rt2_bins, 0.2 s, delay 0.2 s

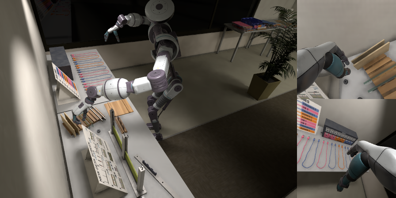R 561 -407 351, 0 0 -100, 100 0 0, 119, tips 21 -14 152, 30 130 154, 6 130 155. L 679 671 165, 2 -1 -100, -80 -60 -2, 13, tips 21 -41 153, 29 -75 154, 6 -75 154. Base. Camera 309 1618 1150, -9 -77 -63, -100 5 8

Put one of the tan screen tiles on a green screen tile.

0 128 128 128 128 128 128 0 128 128 128 128 128 128 128 128 128 161 116 120 127 129 134 227 128 128 128 128 128 128 128 128 128 128 128 128
